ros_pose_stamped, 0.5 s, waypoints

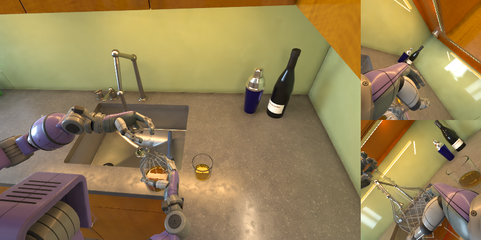R 346 -298 1014, 52 85 -9, 86 -52 1, 96, tips 17 -9 123, 22 106 124, 5 100 126, -11 101 122. L 345 -299 1212, -52 -82 -23, -85 53 4, 34, tips 18 -21 125, 24 -69 126, 7 -71 126, -10 -43 56. Camera -63 -486 1690, 70 12 -70, 11 -99 -6
right_pose: {position: {x: 0.3457, y: -0.2985, z: 1.0143}, orientation: {x: -0.641, y: -0.367, z: -0.589, w: 0.328}}
right_gripper: {position: 0.0960}
right_thumb: {thumb_x: 0.0166, thumb_y: -0.0087, thumb_z: 0.1234}
right_index: {index_x: 0.0216, index_y: 0.1057, index_z: 0.1240}
right_middle: {middle_x: 0.0050, middle_y: 0.1002, middle_z: 0.1259}
right_ring: {ring_x: -0.0111, ring_y: 0.1011, ring_z: 0.1223}
left_pose: {position: {x: 0.3449, y: -0.2992, z: 1.2119}, orientation: {x: 0.392, y: -0.681, z: 0.285, w: 0.549}}
left_gripper: {position: 0.0336}
left_thumb: {thumb_x: 0.0176, thumb_y: -0.0214, thumb_z: 0.1246}
left_index: {index_x: 0.0245, index_y: -0.0690, index_z: 0.1259}
left_middle: {middle_x: 0.0072, middle_y: -0.0710, middle_z: 0.1257}
left_ring: {ring_x: -0.0101, ring_y: -0.0431, ring_z: 0.0558}

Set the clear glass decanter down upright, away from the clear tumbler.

right_pose: {position: {x: 0.3453, y: -0.2978, z: 1.0123}, orientation: {x: -0.642, y: -0.367, z: -0.588, w: 0.327}}
right_gripper: {position: 0.0817}
right_thumb: {thumb_x: 0.0116, thumb_y: 0.0274, thumb_z: 0.1234}
right_index: {index_x: 0.0205, index_y: 0.0715, index_z: 0.1288}
right_middle: {middle_x: 0.0049, middle_y: 0.0790, middle_z: 0.1250}
right_ring: {ring_x: -0.0107, ring_y: 0.0920, ring_z: 0.1234}
left_pose: {position: {x: 0.3621, y: -0.2724, z: 1.2201}, orientation: {x: 0.391, y: -0.681, z: 0.285, w: 0.549}}
left_gripper: {position: 0.0721}
left_thumb: {thumb_x: 0.0149, thumb_y: -0.0029, thumb_z: 0.1246}
left_index: {index_x: 0.0235, index_y: -0.0901, index_z: 0.1255}
left_middle: {middle_x: 0.0061, middle_y: -0.0914, middle_z: 0.1248}
left_ring: {ring_x: -0.0101, ring_y: -0.0410, ring_z: 0.0629}
